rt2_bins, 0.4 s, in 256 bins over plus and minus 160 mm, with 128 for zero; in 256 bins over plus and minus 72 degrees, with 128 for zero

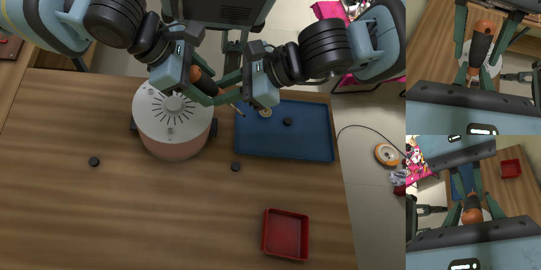R 427 -13 299, 0 67 -74, 100 0 0, 56. L 426 11 278, 1 -71 -71, -100 0 -1, 26. Base. Camera 718 -32 730, -40 4 -92, -7 100 7

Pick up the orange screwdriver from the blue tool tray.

0 128 128 128 128 128 128 214 128 128 128 128 128 128 228 128 128 128
